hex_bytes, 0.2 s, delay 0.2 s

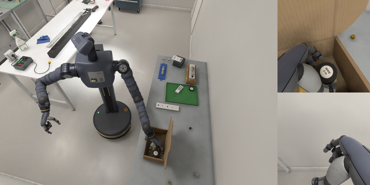R -634 1074 448, 56 77 -31, -48 0 -88, 47, tips 15 4 124, 15 89 126, 6 43 75, -10 40 66, -21 39 60. L 142 1225 311, -12 83 -54, -98 0 22, 49, tips 15 -3 124, 15 -90 125, 6 -43 67, -10 -42 58, -22 -40 54. Base. Camera 2126, 0 81 59, 100 -1 0

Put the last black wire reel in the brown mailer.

80080080080080080082F80080080080080080080080080080080080080080080076F81F61480C8007F478C8008008008008008008008018168027FE8107FA803811800800800
